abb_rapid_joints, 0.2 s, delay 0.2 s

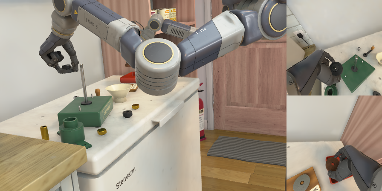R joints 72 63 -63 87 40 -74 59, 564 -471 951, 29 23 -93, 63 -78 0, 30, tips 14 16 124, 14 77 125, 6 45 63, -10 43 56, -22 41 51. L joints 32 78 -53 70 71 -77 23, 634 126 1053, -9 -37 -93, -97 22 0, 30, tips 15 -16 124, 15 -77 126, 6 -45 63, -10 -43 56, -22 -41 51. Torso joints 542. Base. Camera 240 1001 1208, 18 -95 -27, -98 -16 -8
T_ROB_R: MoveAbsJ [71.8,62.5,-62.8,86.7,40.3,-73.8,59.0], vmax, fine, tool0;
T_ROB_R: g_MoveTo 29.8;
T_ROB_R: Set_thumb [14.0,16.0,124.3];
T_ROB_R: Set_index [14.2,77.1,125.1];
T_ROB_R: Set_middle [6.1,44.6,63.1];
T_ROB_R: Set_ring [-9.9,43.0,55.6];
T_ROB_R: Set_little [-21.7,41.4,51.1];
T_ROB_L: MoveAbsJ [31.7,78.0,-53.1,70.3,71.3,-77.2,23.4], vmax, fine, tool0;
T_ROB_L: g_MoveTo 30.3;
T_ROB_L: Set_thumb [15.0,-15.6,124.5];
T_ROB_L: Set_index [15.3,-77.1,125.5];
T_ROB_L: Set_middle [6.3,-44.8,63.2];
T_ROB_L: Set_ring [-9.8,-43.3,55.7];
T_ROB_L: Set_little [-22.2,-41.5,50.6];
Set_torso [542.4];
Set_base [0.0,0.0,0.0];

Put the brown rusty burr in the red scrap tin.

T_ROB_R: MoveAbsJ [73.6,61.2,-62.9,79.5,35.3,-70.1,61.7], vmax, fine, tool0;
T_ROB_R: g_MoveTo 14.4;
T_ROB_R: Set_thumb [16.9,45.2,117.1];
T_ROB_R: Set_index [18.1,48.3,117.4];
T_ROB_R: Set_middle [6.1,44.7,63.2];
T_ROB_R: Set_ring [-10.1,42.4,55.9];
T_ROB_R: Set_little [-21.3,41.4,51.2];
T_ROB_L: MoveAbsJ [31.8,78.1,-53.1,70.3,71.4,-77.3,23.4], vmax, fine, tool0;
T_ROB_L: g_MoveTo 15.5;
T_ROB_L: Set_thumb [16.6,-37.8,120.4];
T_ROB_L: Set_index [17.5,-54.7,120.5];
T_ROB_L: Set_middle [6.3,-44.4,63.5];
T_ROB_L: Set_ring [-9.9,-43.5,55.5];
T_ROB_L: Set_little [-21.9,-41.5,50.6];
Set_base [-0.1,0.0,0.0];
